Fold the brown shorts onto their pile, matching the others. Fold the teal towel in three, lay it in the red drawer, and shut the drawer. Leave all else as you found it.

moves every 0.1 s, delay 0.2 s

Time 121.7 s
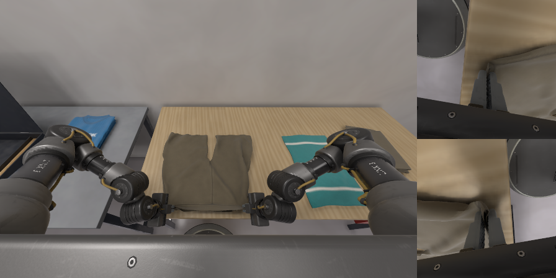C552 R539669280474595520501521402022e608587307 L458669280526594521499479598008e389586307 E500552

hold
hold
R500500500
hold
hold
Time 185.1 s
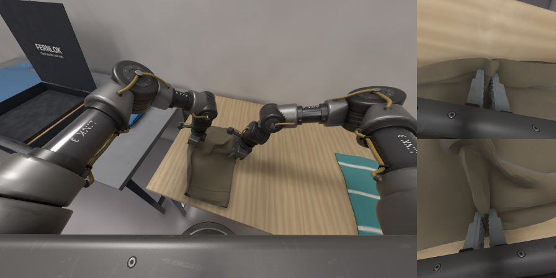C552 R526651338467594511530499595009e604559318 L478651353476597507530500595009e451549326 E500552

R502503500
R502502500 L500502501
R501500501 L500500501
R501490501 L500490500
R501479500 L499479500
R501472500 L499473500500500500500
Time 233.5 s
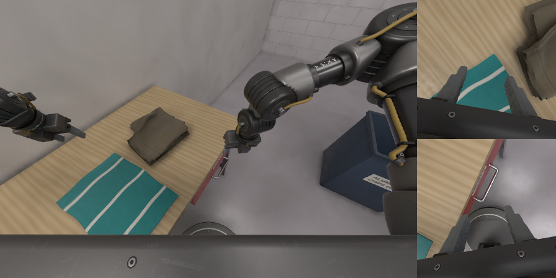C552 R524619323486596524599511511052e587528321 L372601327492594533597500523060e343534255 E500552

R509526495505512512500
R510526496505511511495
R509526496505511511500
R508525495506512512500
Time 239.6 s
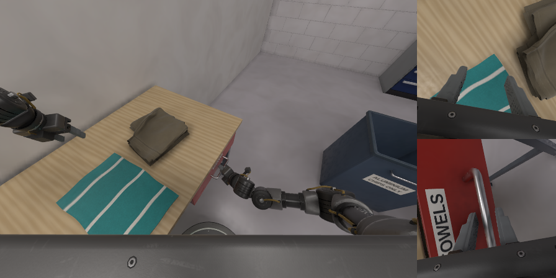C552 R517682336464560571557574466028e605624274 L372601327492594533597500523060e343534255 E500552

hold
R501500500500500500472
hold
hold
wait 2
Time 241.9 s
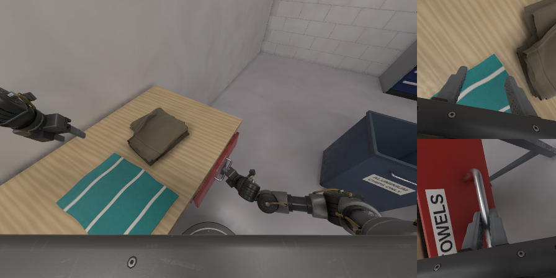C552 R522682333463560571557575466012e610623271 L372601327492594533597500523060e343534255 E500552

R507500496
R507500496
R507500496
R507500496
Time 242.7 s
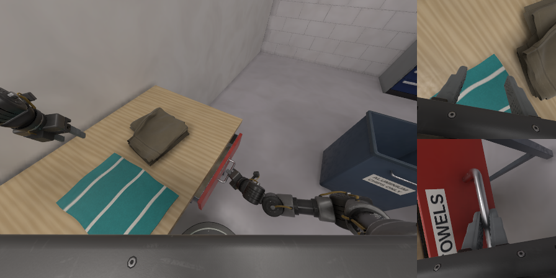C552 R527682330463560571557575466012e614621269 L372601327492594533597500523060e343534255 E500552

R507500496
R507500495
R507500495
R507500496
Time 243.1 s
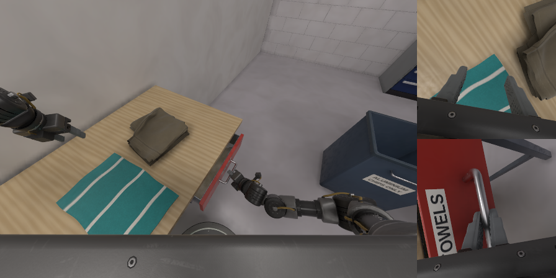C552 R529682329463560571557575466012e616621267 L372601327492594533597500523060e343534255 E500552

R507500496
R507500496
R507500496
R507500496
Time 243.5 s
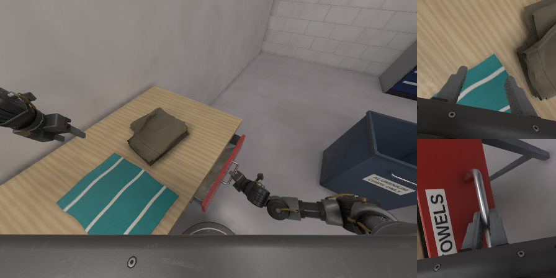C552 R531682328463560571557575466012e617620266 L372601327492594533597500523060e343534255 E500552

R507500496
R507500496
R507500496
R507500495
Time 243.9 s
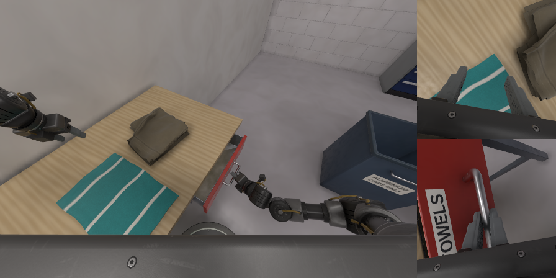C552 R533682326463560571557575466012e619619265 L372601327492594533597500523060e343534255 E500552

R507500495
R507500495e505496500
R507500496
R506500496
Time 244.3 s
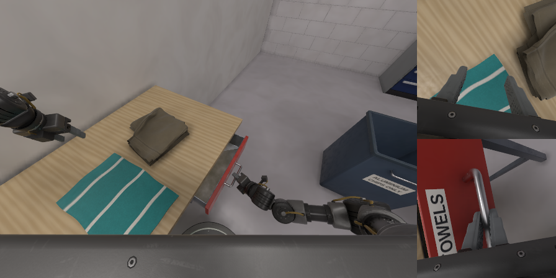C552 R535682325463560571557575466012e621618264 L372601327492594533597500523060e343534255 E500552

R507500496
R507500495
R507500495
R507500495
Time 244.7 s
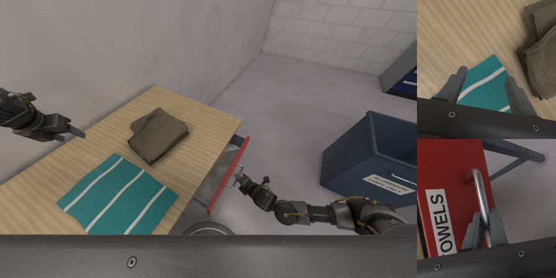C552 R537682324463560571557575466012e623617263 L372601327492594533597500523060e343534255 E500552

R507500496
R507500496
R507500496
R507500495
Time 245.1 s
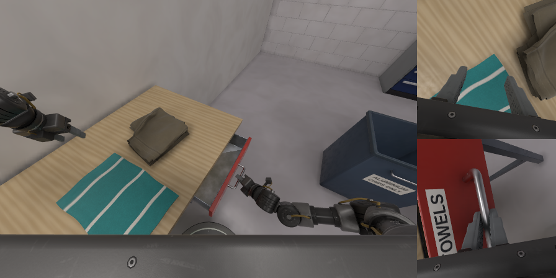C552 R539682323463560571557575466012e624616262 L372601327492594533597500523060e343534255 E500552

R507500495
R507500496
R506500496
R507500496
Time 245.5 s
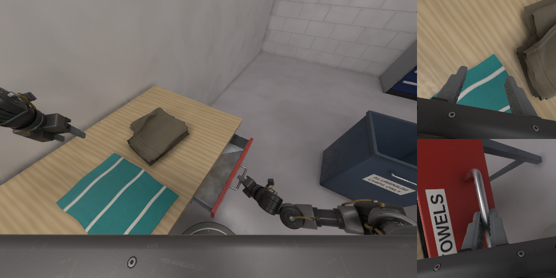C552 R542682321463560571557575466012e626616261 L372601327492594533597500523060e343534255 E500552

R507500495
R507500495
R507500495
R507500495
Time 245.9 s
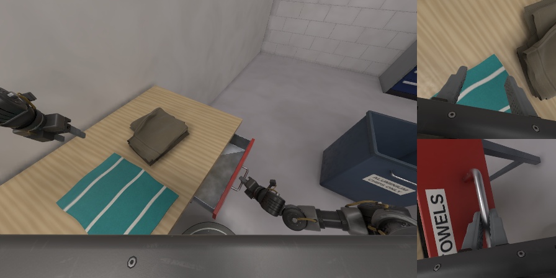C552 R544682320463560571557575466012e627615260 L372601327492594533597500523060e343534255 E500552

R507500496
R507500496
R507500496
R507500495
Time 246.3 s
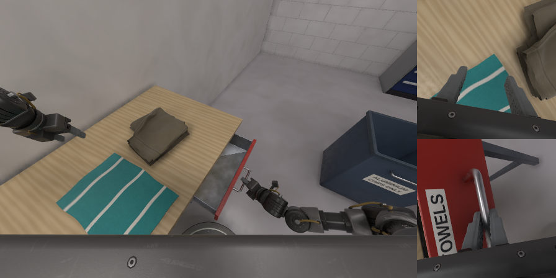C552 R546682319463560571557575466012e629614258 L372601327492594533597500523060e343534255 E500552

R507500495
R507500496
R506500496
R507500496
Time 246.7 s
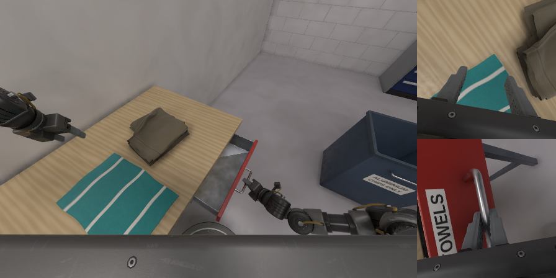C552 R548682317463560571557575466012e630613257 L372601327492594533597500523060e343534255 E500552

R507500495
R507500495
R507500495
R507500495
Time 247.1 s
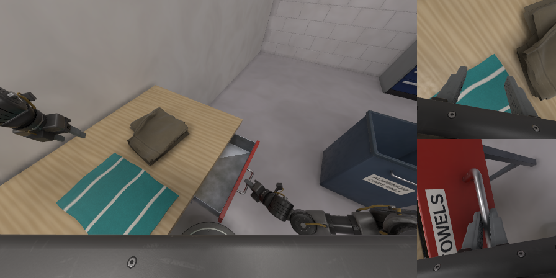C552 R550682316463560571557575466012e632611256 L372601327492594533597500523060e343534255 E500552

R507500496
R506500496
R507500495
R507500495
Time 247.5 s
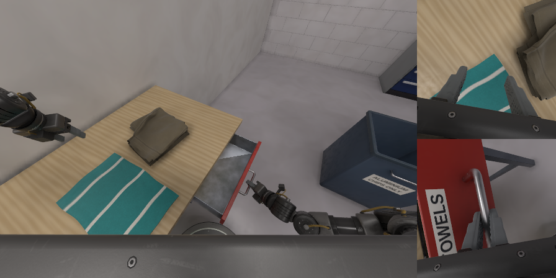C552 R552682315463560571557575466012e633610255 L372601327492594533597500523060e343534255 E500552

R507500495
R506500496
R507500496
R507500495
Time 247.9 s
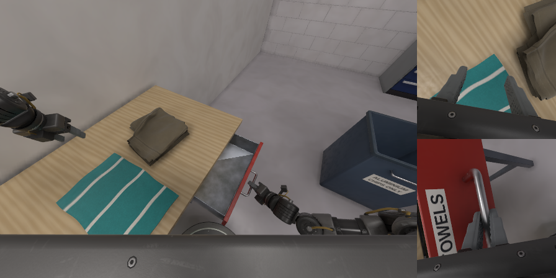C552 R554682313463560571557575466012e635609254 L372601327492594533597500523060e343534255 E500552

R507500495
R507500495
R507500495
R507500495
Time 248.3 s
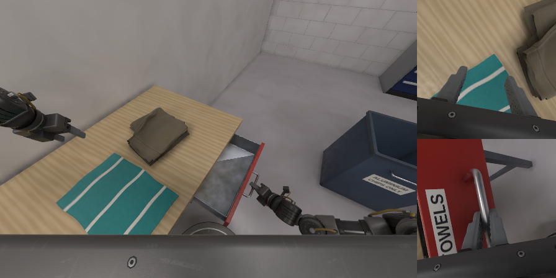C552 R556682312463560571557575466012e636608252 L372601327492594533597500523060e343534255 E500552

R507500496
R507499496
R507499495
R507499496
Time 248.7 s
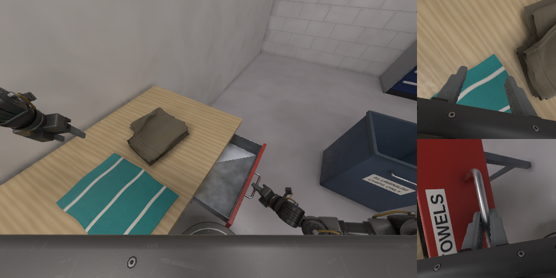C552 R559682311463560571557575466012e637607251 L372601327492594533597500523060e343534255 E500552

R506499496
R506499496
R507499495
R507499495
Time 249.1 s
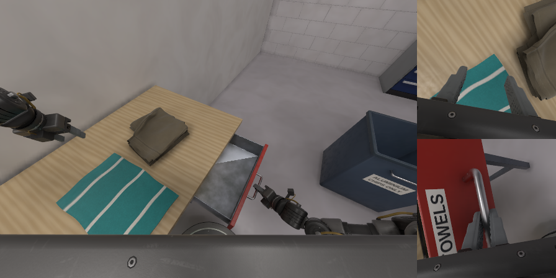C552 R561682310463560571557575466012e638606250 L372601327492594533597500524060e343534255 E500552

R507499495
R507499495
hold
R503499498
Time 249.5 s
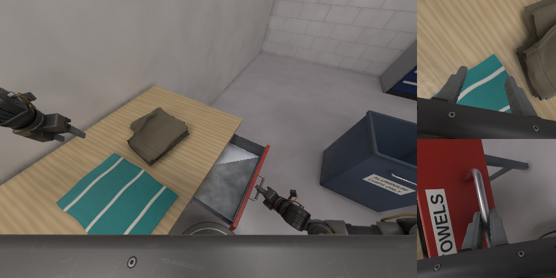C552 R563682308463560571557575466012e640604249 L372601327492594533597500523060e343534255 E500552

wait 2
R502499498
R504499497
R506499496
R507499496e503495501
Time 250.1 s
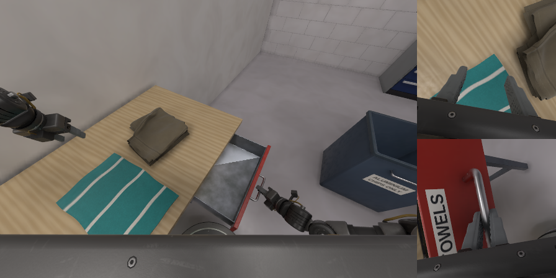C552 R564682308463560571557575466012e640604249 L372601327492594533597500523060e343534255 E500552

R507499495
R507499495
R507499495
R506499496
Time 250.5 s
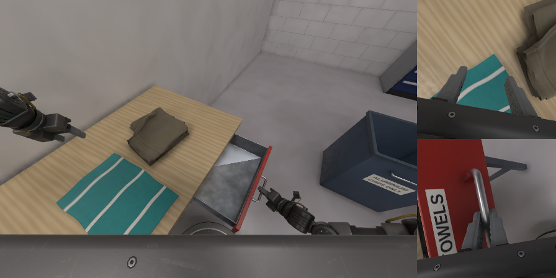C552 R566682306463560571557575466012e641602248 L372601327492594533597500523060e343534255 E500552

R506499496
R507499495
R507499495
R507499495
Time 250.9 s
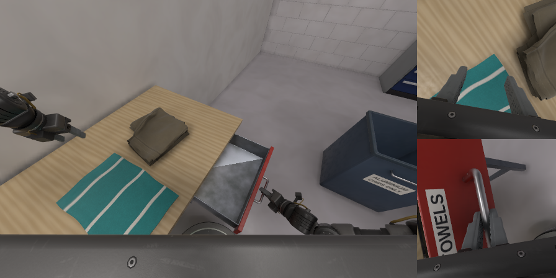C552 R568682305463560571557575466012e642601247 L372601327492594533597500523060e343534255 E500552

R507499495
R507499495
R506499496
R506499496
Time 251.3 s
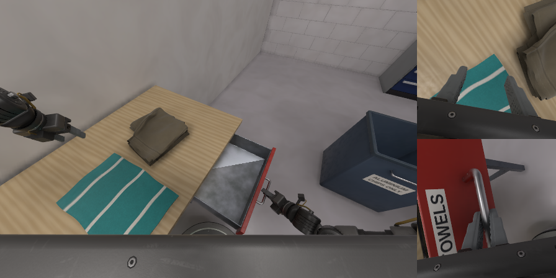C552 R570682304463560571557575466012e643600246 L372601327492594533597500523060e343534255 E500552

R507499495
R507499495
R507499495
R507499495
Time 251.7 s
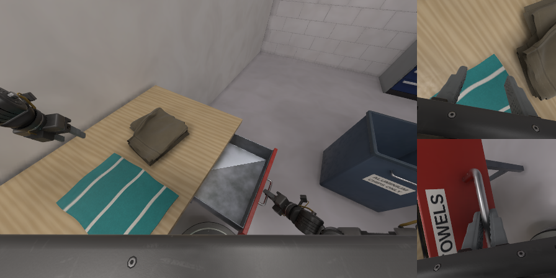C552 R572682303463560571557575466012e644599246 L372601327492594533597500523060e343534255 E500552

R507499495
R507499495
R507499495
R507499495
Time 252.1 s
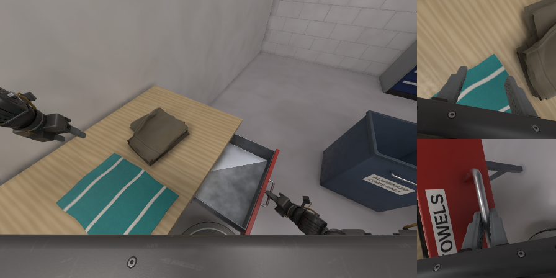C552 R574682301463560571557575466012e645597245 L372601327492594533597500523060e343534255 E500552

R506499496
R506499496
hold
hold
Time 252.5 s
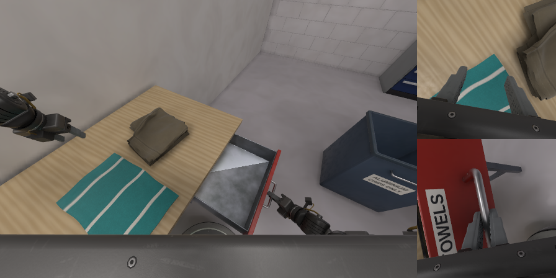C552 R576682300463560571557575466012e646596244 L372601327492594533597500523060e343534255 E500552

hold
R500500500500500500500
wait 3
R500500500500500500518
hold
hold
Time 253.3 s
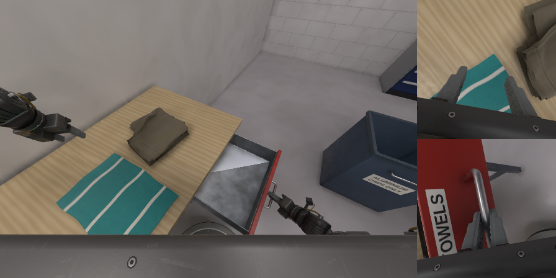C552 R577682300463560571557575466012e646596244 L372601327492594533597500523060e343534255 E500552

hold
hold
hold
R503495494 L508501496496496502497
R507490488499500499500 L517502491492492503496
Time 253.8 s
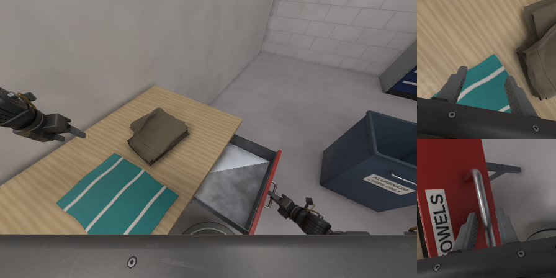C552 R577682300463560571557575466030e646596244 L372601327492594533597500524060e343534255 E500552

R508490487 L521502490491491504500e517472531
R507490488500500500503 L521502490491491504500e521469532
R506489488 L520502490491490504500e525469533
R506490489 L518502490491491503500e526472530
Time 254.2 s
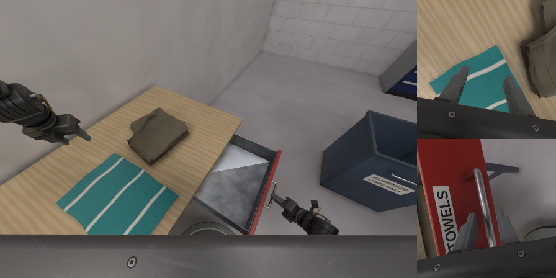C552 R579678295464561570558574465030e648591241 L379602323484597520593509535056e350523267 E500552

R503494493 L511501493494495502500
hold
hold
hold
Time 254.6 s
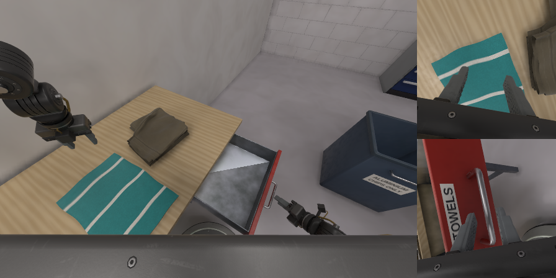C552 R581675292464561570558574466033e650589239 L384603320479597510589515542056e357515276 E500552

hold
L501500501
hold
hold
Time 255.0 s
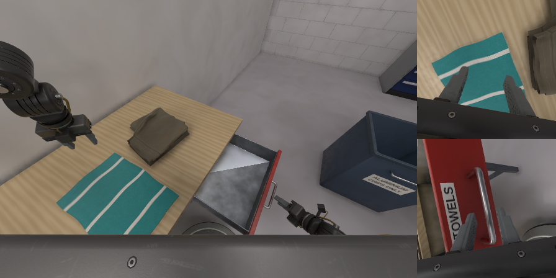C552 R581675292464561570558574466033e650589239 L385603320479597510590515542056e357515276 E500552

hold
R499489508494497500500 L516502495499495497497
R499478517487494500500 L533505491498490495500
R501474520485493500500 L540506491498488495500
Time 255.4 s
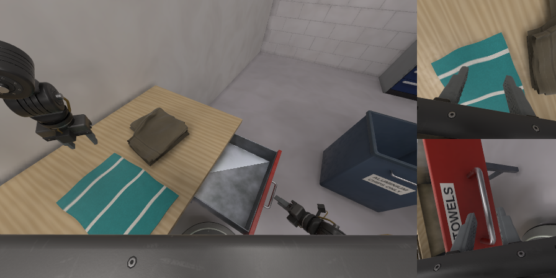C552 R581673293463563568558573464033e651586241 L388603319481598509588513545056e358515277 E500552

R502474519484493500503 L540506491498488494500e516494518
R501472518484493499500 L540506489498489493496e516494517
R501471517484492499500 L539506488498489493494
R501472518484492499500 L539506489498488493500
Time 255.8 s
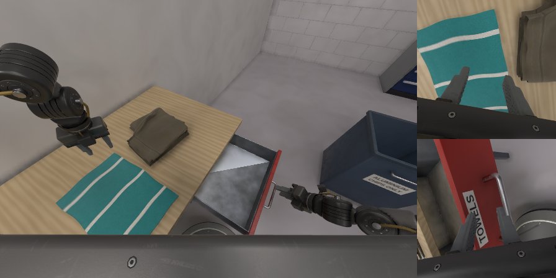C552 R581662301457577548563563455036e655570245 L404606315487599504580508559049e365512285 E500552

R501474518484494499500 L539506490498488493500
R492480513485500499500 L538508490498488494500
R482486508486506497500 L536510489498487494500
R476488506486508496500 L534511488498486494500e516504517
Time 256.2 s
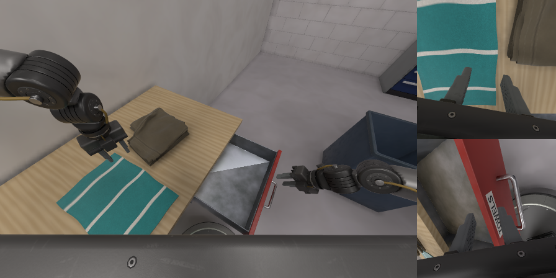C552 R580652308455585527567552446036e655566254 L421609310496600500569503573047e372513294 E500552

R475488506487509497500 L534512487497486494497e518504517
R475489506487509497500 L534512488498487494500
R476490505487509496500 L535511488498487494496
R475489505487509496500 L535511489498486494500
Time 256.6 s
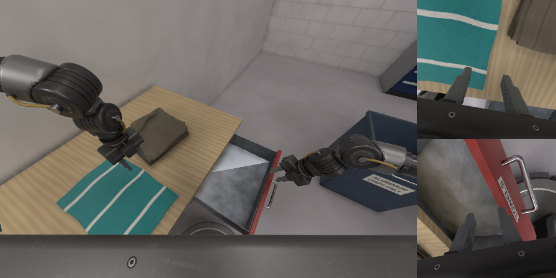C552 R569646311462591515560537429036e648570271 L437614305505600496552501585044e380515302 E500552

R475489505487509497500 L534511488498486494500
R475488505487508497500e471493542 L534511488498486494500
R475489502488509496500e471488540 L534511488498487495497
R475492491489511496500e472485535 L533514487496488497500
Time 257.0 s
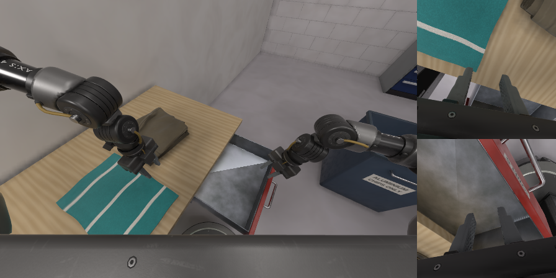C552 R559642313468595502551519416036e637569290 L452619300514599495533500594043e389520310 E500552

R474495479490514496500e473482531 L532517487495489498500
R473496473491515495500e471480531 L532518487494489499500
R473496472491515495500e469486529 L532518487494489499497
R473496472491514495500e467492527 L531518487495490499500
